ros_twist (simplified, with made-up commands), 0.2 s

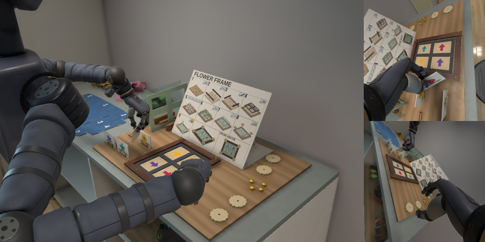R 292 -431 206, 37 17 -91, 61 69 38, 48, tips 15 15 125, 23 78 126, 6 78 125, -10 40 66, -21 39 60. L 444 62 150, -10 14 -98, -58 79 17, 0, tips 15 -39 124, 24 -52 125, 6 -53 125, -10 -42 56, -22 -42 51. Base. Camera -170 -944 748, 58 69 -44, 75 -66 -5

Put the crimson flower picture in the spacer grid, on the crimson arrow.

right_twist: {linear: {x: 0.000, y: 0.000, z: 0.000}, angular: {x: 0.00, y: 0.00, z: 0.00}}
right_gripper: {position: 0.048}
right_thumb: {thumb_x: 0.000, thumb_y: 0.000, thumb_z: 0.000}
right_index: {index_x: 0.000, index_y: 0.000, index_z: 0.000}
right_middle: {middle_x: 0.000, middle_y: 0.000, middle_z: 0.000}
right_ring: {ring_x: 0.000, ring_y: 0.000, ring_z: 0.000}
right_little: {little_x: 0.000, little_y: 0.000, little_z: 0.000}
left_twist: {linear: {x: 0.005, y: -0.214, z: -0.013}, angular: {x: 0.10, y: 0.10, z: -0.67}}
left_gripper: {position: 0.000}
left_thumb: {thumb_x: 0.000, thumb_y: 0.000, thumb_z: 0.000}
left_index: {index_x: 0.000, index_y: 0.000, index_z: 0.000}
left_middle: {middle_x: 0.000, middle_y: 0.000, middle_z: 0.000}
left_ring: {ring_x: 0.000, ring_y: 0.000, ring_z: 0.000}
left_little: {little_x: 0.000, little_y: 0.000, little_z: 0.000}
cmd_vel: {linear: {x: 0.000, y: 0.000}, angular: {z: 0.00}}
